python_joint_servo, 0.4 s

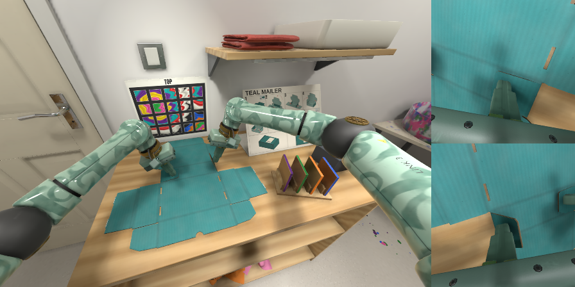R joints 104 30 -92 72 131 -88 65, 633 -135 56, 0 34 -94, -1 94 34, 0. L joints 83 13 -60 65 108 -106 78, 634 41 23, 1 -35 -94, -1 94 -35, 0. Torso joints 198. Base. Head -15 36. Camera 215 -22 446, 78 -21 -59, -26 -97 0
right.servo_j([1.808, 0.527, -1.605, 1.251, 2.278, -1.538, 1.128])
right.gripper.move(0.000)
left.servo_j([1.455, 0.228, -1.046, 1.127, 1.878, -1.845, 1.358])
left.gripper.move(0.000)
torso.move(0.198)
base.move(0.000, 0.000, 0.000)
head.move(-0.260, 0.629)

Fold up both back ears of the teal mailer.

right.servo_j([1.753, 0.466, -1.610, 1.220, 2.212, -1.472, 1.124])
left.servo_j([1.452, 0.226, -1.048, 1.123, 1.876, -1.843, 1.354])
